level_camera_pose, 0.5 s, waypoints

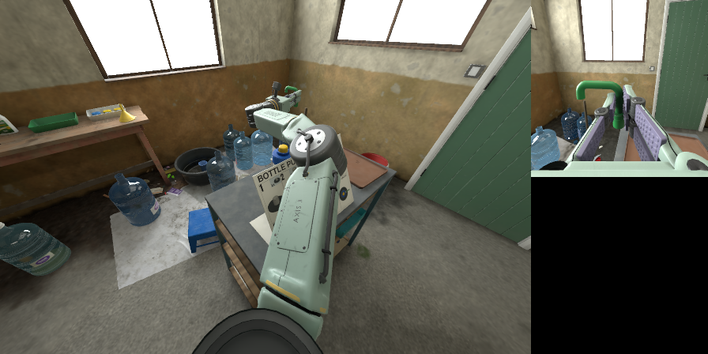R 131 229 816, 67 -7 74, 74 0 -68, 11. Base. Camera 584, 0 65 76, 100 0 0
R533557454567493574574500432011 B500500500

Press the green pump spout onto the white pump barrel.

R533557454567493574574500432000 B483586472
